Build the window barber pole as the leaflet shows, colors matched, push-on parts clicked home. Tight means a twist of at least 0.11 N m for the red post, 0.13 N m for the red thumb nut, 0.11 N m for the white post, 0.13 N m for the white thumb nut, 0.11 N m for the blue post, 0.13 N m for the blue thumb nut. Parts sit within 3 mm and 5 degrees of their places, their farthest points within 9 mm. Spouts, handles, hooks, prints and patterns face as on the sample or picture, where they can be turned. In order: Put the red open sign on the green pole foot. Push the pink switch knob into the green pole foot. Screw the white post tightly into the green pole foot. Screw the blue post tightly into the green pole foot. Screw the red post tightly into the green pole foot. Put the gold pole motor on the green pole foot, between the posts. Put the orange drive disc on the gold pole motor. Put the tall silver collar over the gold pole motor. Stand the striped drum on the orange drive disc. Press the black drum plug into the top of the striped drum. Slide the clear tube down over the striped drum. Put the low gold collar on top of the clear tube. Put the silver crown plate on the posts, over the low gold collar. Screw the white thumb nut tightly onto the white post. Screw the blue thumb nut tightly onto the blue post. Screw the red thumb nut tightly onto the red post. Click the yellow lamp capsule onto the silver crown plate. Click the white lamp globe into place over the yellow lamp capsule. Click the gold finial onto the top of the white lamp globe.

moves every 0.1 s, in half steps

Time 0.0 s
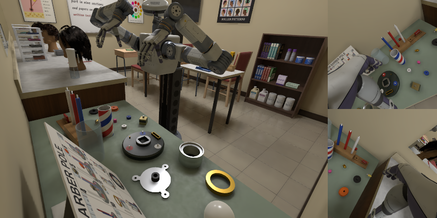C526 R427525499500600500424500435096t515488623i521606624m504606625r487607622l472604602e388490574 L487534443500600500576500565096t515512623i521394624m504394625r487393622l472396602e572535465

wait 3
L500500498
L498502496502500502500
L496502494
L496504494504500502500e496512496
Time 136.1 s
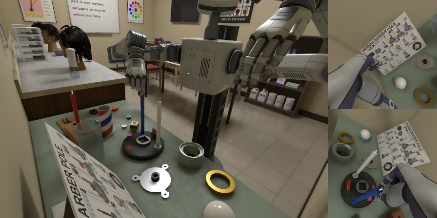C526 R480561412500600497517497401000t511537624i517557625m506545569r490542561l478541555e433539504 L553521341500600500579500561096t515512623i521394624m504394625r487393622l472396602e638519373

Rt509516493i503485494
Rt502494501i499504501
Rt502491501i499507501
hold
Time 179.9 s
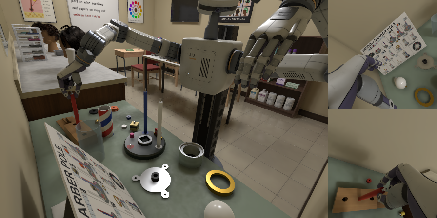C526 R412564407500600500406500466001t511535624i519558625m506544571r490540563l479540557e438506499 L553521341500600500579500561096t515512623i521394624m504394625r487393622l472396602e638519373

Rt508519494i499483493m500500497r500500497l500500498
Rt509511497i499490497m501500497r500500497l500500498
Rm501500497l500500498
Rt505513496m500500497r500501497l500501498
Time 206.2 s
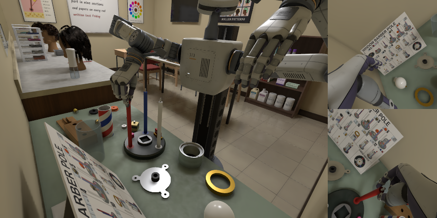C526 R471561388501600498449499414000t509536625i523557626m507545569r490542561l478541556e446502485 L553521341500600500579500561096t515512623i521394624m504394625r487393622l472396602e638519373

Rt512516494i496484493
Rt512518493
hold
Rt509520492i501482493
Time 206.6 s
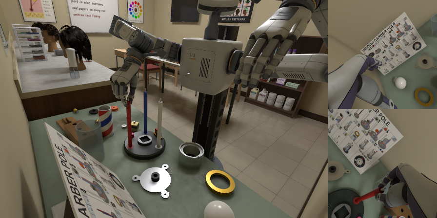C526 R471561388501600498449499414003t515534625i517559626m507545569r490542561l478541556e446502485 L553521341500600500579500561096t515512623i521394624m504394625r487393622l472396602e638519373

Rt507521492
Rt501501499i499500500
Rt500498499i499503500
Rt500496499i499505499
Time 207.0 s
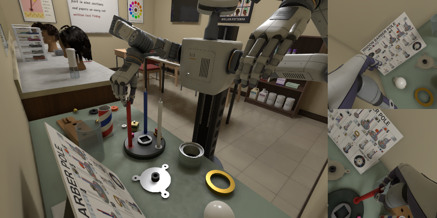C526 R471561388501600498449499414005t517533625i515561626m507545569r490542561l478541556e446502485 L553521341500600500579500561096t515512623i521394624m504394625r487393622l472396602e638519373

Rt499498499i501503499
Rt494499500i505501500
Rt489502500i510498500
Rt488505500i511495500
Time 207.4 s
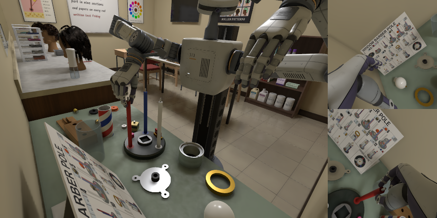C526 R471561388501600498449499414008t512531624i521563625m507545569r490542561l478541556e446502485 L553521341500600500579500561096t515512623i521394624m504394625r487393622l472396602e638519373

Rt493507500i507494500
Rt502511499i500490498
Rt510515497i494485495
Rt513517496i493483494
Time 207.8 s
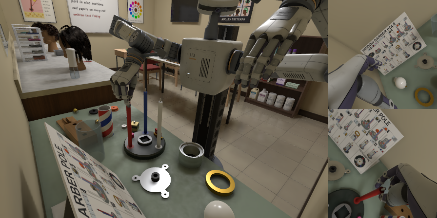C526 R471561388501600498449499414000t506538624i526556625m507545569r490542561l478541556e446502485 L553521341500600500579500561096t515512623i521394624m504394625r487393622l472396602e638519373

Rt515511498i495487496
Rt515512497
Rt514514496i496487494
Rt513515495i495485493
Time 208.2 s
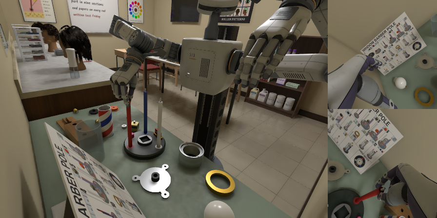C526 R471561388501600498449499414000t509537625i524557626m507545569r490542561l478541556e446502485 L553521341500600500579500561096t515512623i521394624m504394625r487393622l472396602e638519373

Rt512517493i495484492
hold
Rt510520492
hold
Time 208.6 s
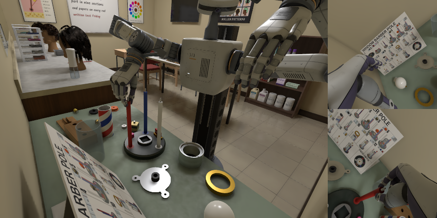C526 R471561388501600498449499414003t515534625i517559625m507545569r490542561l478541556e446502485 L553521341500600500579500561096t515512623i521394624m504394625r487393622l472396602e638519373

hold
Rt501500499i499501500
Rt501496499i499504500
Ri499504500
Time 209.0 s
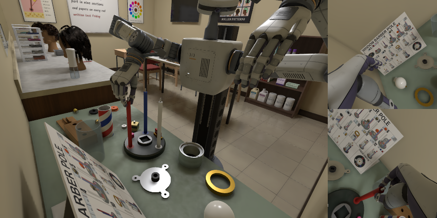C526 R471561388501600498449499414005t517533625i516560626m507545569r490542561l478541556e446502485 L553521341500600500579500561096t515512623i521394624m504394625r487393622l472396602e638519373

Rt496498500i503503500
Rt491501500i508500500
Rt487504500i511496500
Rt491506500i509494500
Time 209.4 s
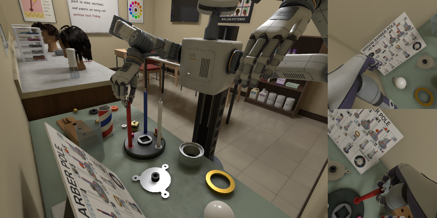C526 R471561388501600498449499414007t509532624i523562626m507545569r490542561l478541556e446502485 L553521341500600500579500561096t515512623i521394624m504394625r487393622l472396602e638519373

Rt498509500i502492499
Rt507514498i496487496
Rt512517496i493483494
Rt515512497i495487495
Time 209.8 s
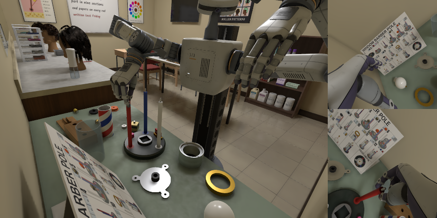C526 R471561388501600498449499414000t506539624i525556625m507545569r490542561l478541556e446502485 L553521341500600500579500561096t515512623i521394624m504394625r487393622l472396602e638519373

hold
Rt514513496i496487494
Rt513515495i495486493
Rt513516494i496484493
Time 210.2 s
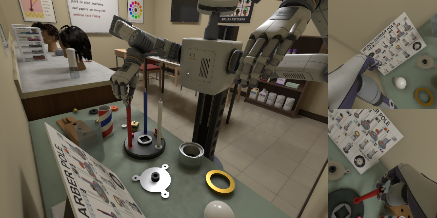C526 R471561388501600498449499414001t510536625i522558626m507545569r490542561l478541556e446502485 L553521341500600500579500561096t515512623i521394624m504394625r487393622l472396602e638519373

Rt512518493
Rt510519492i499482492
Rt509520492
Ri498481492
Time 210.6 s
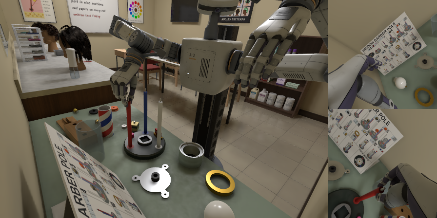C526 R471561388501600498449499414002t514534625i519559625m507545569r490542561l478541556e446502485 L553521341500600500579500561096t515512623i521394624m504394625r487393622l472396602e638519373

Rt504500500i497501500
Rt503498499i499504500
Rt502497499i499505500
Rt499498499i502503499
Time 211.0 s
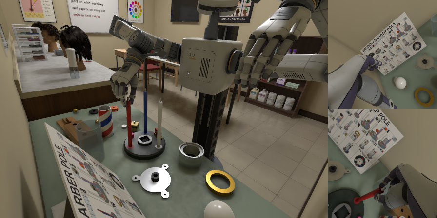C526 R471561388501600498449499414006t517532625i515562625m507545569r490542561l478541556e446502485 L553521341500600500579500561096t515512623i521394624m504394625r487393622l472396602e638519373

Rt493499500i506501500
Rt488503500i510497500
Rt488505500i510495500
Rt495507500i506493500
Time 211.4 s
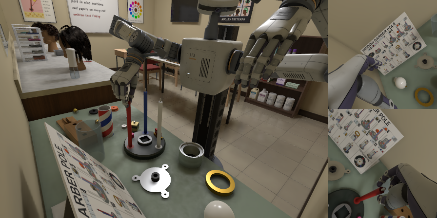C526 R471561388501600498449499414005t506533624i525561625m507545569r490542561l478541556e446502485 L553521341500600500579500561096t515512623i521394624m504394625r487393622l472396602e638519373

Rt504511499i498489498
Rt511516497i494484495
Rt513516496i494483493
Rt514512497i495487495
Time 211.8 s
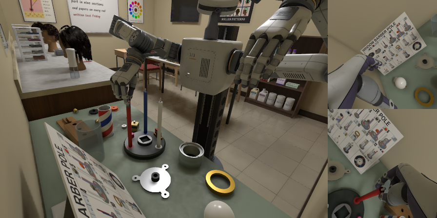C526 R471561388501600498449499414000t507539624i526555625m507545569r490542561l478541556e446502485 L553521341500600500579500561096t515512623i521394624m504394625r487393622l472396602e638519373

hold
Rt514513496i494486494
Rt514515495i496485493
Rt513517493
